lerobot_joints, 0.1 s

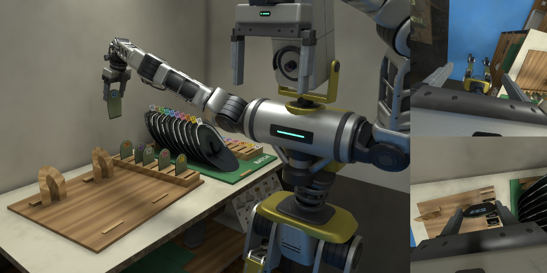R joints 143 58 56 44 71 83 -28, 46 -815 325, 3 -29 -96, -99 -11 1, 72. L joints 156 6 -130 55 157 -111 37, 401 84 529, -1 0 -100, 0 -100 0, 110. Torso joints 458. Base. Camera 926 375 628, -74 -60 -31, -63 78 1
{"right_j1.pos": 143.3, "right_j2.pos": 58.2, "right_j3.pos": 55.9, "right_j4.pos": 43.6, "right_j5.pos": 70.6, "right_j6.pos": 83.2, "right_j7.pos": -28.4, "right_grip.pos": 65, "left_j1.pos": 156.1, "left_j2.pos": 5.8, "left_j3.pos": -130.4, "left_j4.pos": 55.3, "left_j5.pos": 156.9, "left_j6.pos": -111.1, "left_j7.pos": 37.4, "left_grip.pos": 100, "t1.pos": 458.0, "forward.pos": 0.0, "left.pos": 0.0, "turn_left.pos": 0.0}

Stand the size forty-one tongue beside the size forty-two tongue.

{"right_j1.pos": 143.3, "right_j2.pos": 58.4, "right_j3.pos": 56.0, "right_j4.pos": 43.4, "right_j5.pos": 70.5, "right_j6.pos": 83.2, "right_j7.pos": -28.2, "right_grip.pos": 56, "left_j1.pos": 156.0, "left_j2.pos": 5.6, "left_j3.pos": -130.4, "left_j4.pos": 55.0, "left_j5.pos": 156.8, "left_j6.pos": -111.2, "left_j7.pos": 37.4, "left_grip.pos": 100, "t1.pos": 458.1, "forward.pos": -1.0, "left.pos": 0.0, "turn_left.pos": -1.4}
